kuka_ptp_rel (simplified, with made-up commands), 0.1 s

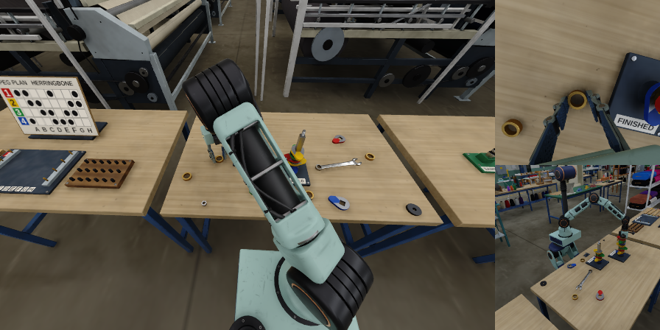R joints -44 50 -20 81 20 53 -12, 527 306 872, -1 0 -100, 51 -86 -1, 42. Torso joints 357. Base. Camera -5 139 1487, 62 3 -78, 5 -100 0

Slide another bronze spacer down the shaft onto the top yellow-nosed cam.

GRIP(34.7)
